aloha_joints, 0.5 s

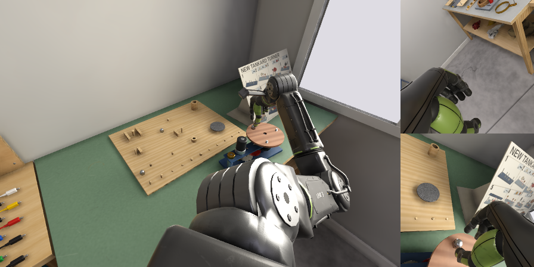R joints -44 36 90 101 47 -86 9, 62 -728 148, -1 -1 -100, 42 -91 0, 16, tips 15 26 124, 15 70 126, 6 44 74, -10 40 66, -21 39 59. L joints -47 58 92 132 68 -109 41, 221 532 284, 1 1 -100, -71 -71 -1, 41, tips 15 -19 124, 21 -75 125, 4 -75 125, -13 -75 121, -28 -76 109. Torso joints 466. Base. Head -70 40. Camera 47 -80 595, 26 -72 -64, -94 -34 0
[-0.829, 1.017, 1.614, 2.298, 1.181, -1.896, 0.714, 0.42, 0.015, -0.019, 0.124, 0.021, -0.075, 0.125, 0.004, -0.075, 0.125, -0.013, -0.075, 0.121, -0.028, -0.076, 0.109, -0.760, 0.630, 1.575, 1.758, 0.815, -1.494, 0.164, 0.17, 0.015, 0.026, 0.124, 0.015, 0.070, 0.126, 0.006, 0.044, 0.074, -0.010, 0.040, 0.066, -0.021, 0.039, 0.059, 0.466, 0.000, 0.000, 0.000, -1.220, 0.698]

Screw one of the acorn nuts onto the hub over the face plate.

[-0.829, 1.018, 1.613, 2.298, 1.181, -1.896, 0.714, 0.42, 0.015, -0.019, 0.124, 0.021, -0.075, 0.125, 0.004, -0.075, 0.125, -0.012, -0.075, 0.121, -0.028, -0.077, 0.109, -0.768, 0.632, 1.593, 1.732, 0.866, -1.484, 0.087, 0.17, 0.015, 0.026, 0.124, 0.015, 0.070, 0.126, 0.006, 0.044, 0.074, -0.010, 0.041, 0.065, -0.021, 0.039, 0.059, 0.466, 0.000, 0.000, 0.000, -1.219, 0.698]
